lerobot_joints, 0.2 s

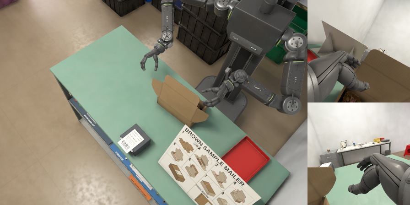R joints 65 84 -89 120 -6 -38 151, 545 -336 970, 65 49 -59, 70 -68 21, 52, tips 12 7 104, 18 72 105, 4 72 106, -11 72 102, -23 73 92. L joints 49 34 -69 126 -10 -74 144, 533 6 1023, 59 -73 -34, -79 -60 -7, 52, tips 13 -7 105, 18 -71 106, 3 -72 105, -10 -72 102, -23 -74 91. Torso joints 711. Base. Camera 1203 162 2084, -40 -27 -88, -63 78 4
{"right_j1.pos": 65.3, "right_j2.pos": 83.6, "right_j3.pos": -88.9, "right_j4.pos": 120.4, "right_j5.pos": -6.3, "right_j6.pos": -38.1, "right_j7.pos": 151.5, "right_grip.pos": 65, "right_thumb_x.pos": 12.4, "right_thumb_y.pos": 6.9, "right_thumb_z.pos": 104.3, "right_index_x.pos": 17.9, "right_index_y.pos": 71.5, "right_index_z.pos": 105.1, "right_middle_x.pos": 3.8, "right_middle_y.pos": 71.6, "right_middle_z.pos": 105.5, "right_ring_x.pos": -10.9, "right_ring_y.pos": 71.5, "right_ring_z.pos": 102.3, "right_little_x.pos": -22.8, "right_little_y.pos": 73.3, "right_little_z.pos": 91.9, "left_j1.pos": 49.5, "left_j2.pos": 33.8, "left_j3.pos": -68.9, "left_j4.pos": 125.8, "left_j5.pos": -10.3, "left_j6.pos": -73.6, "left_j7.pos": 143.6, "left_grip.pos": 64, "left_thumb_x.pos": 12.8, "left_thumb_y.pos": -7.4, "left_thumb_z.pos": 104.7, "left_index_x.pos": 17.8, "left_index_y.pos": -71.5, "left_index_z.pos": 105.8, "left_middle_x.pos": 3.3, "left_middle_y.pos": -71.6, "left_middle_z.pos": 105.0, "left_ring_x.pos": -10.3, "left_ring_y.pos": -72.0, "left_ring_z.pos": 102.1, "left_little_x.pos": -23.0, "left_little_y.pos": -74.0, "left_little_z.pos": 91.4, "t1.pos": 710.8, "forward.pos": 0.0, "left.pos": 0.0, "turn_left.pos": 0.0}

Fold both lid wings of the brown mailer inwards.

{"right_j1.pos": 64.2, "right_j2.pos": 79.3, "right_j3.pos": -88.0, "right_j4.pos": 120.8, "right_j5.pos": -7.0, "right_j6.pos": -50.6, "right_j7.pos": 159.9, "right_grip.pos": 65, "right_thumb_x.pos": 12.5, "right_thumb_y.pos": 7.4, "right_thumb_z.pos": 104.2, "right_index_x.pos": 17.6, "right_index_y.pos": 72.2, "right_index_z.pos": 106.0, "right_middle_x.pos": 3.8, "right_middle_y.pos": 71.7, "right_middle_z.pos": 105.5, "right_ring_x.pos": -10.9, "right_ring_y.pos": 71.7, "right_ring_z.pos": 102.3, "right_little_x.pos": -23.1, "right_little_y.pos": 73.0, "right_little_z.pos": 91.8, "left_j1.pos": 41.5, "left_j2.pos": 34.1, "left_j3.pos": -61.0, "left_j4.pos": 126.6, "left_j5.pos": -14.8, "left_j6.pos": -80.5, "left_j7.pos": 142.8, "left_grip.pos": 64, "left_thumb_x.pos": 12.8, "left_thumb_y.pos": -7.2, "left_thumb_z.pos": 104.7, "left_index_x.pos": 17.8, "left_index_y.pos": -71.6, "left_index_z.pos": 105.8, "left_middle_x.pos": 3.3, "left_middle_y.pos": -71.8, "left_middle_z.pos": 105.0, "left_ring_x.pos": -10.2, "left_ring_y.pos": -72.1, "left_ring_z.pos": 102.1, "left_little_x.pos": -23.1, "left_little_y.pos": -74.0, "left_little_z.pos": 91.3, "t1.pos": 710.9, "forward.pos": 0.0, "left.pos": -0.1, "turn_left.pos": 0.0}
